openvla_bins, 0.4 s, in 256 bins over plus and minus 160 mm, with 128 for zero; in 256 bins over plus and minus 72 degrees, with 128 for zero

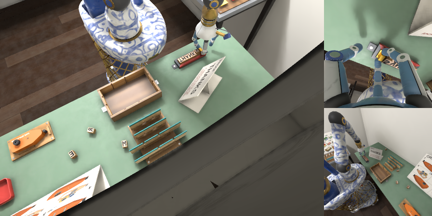R 187 -279 880, 4 40 92, -87 47 -17, 40, tips 0 -48 147, 17 9 149, -15 8 148. Camera 736, -3 -40 -91

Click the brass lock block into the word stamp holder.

128 126 124 128 128 128 46 128 128 128 128 128 128 128 128 128
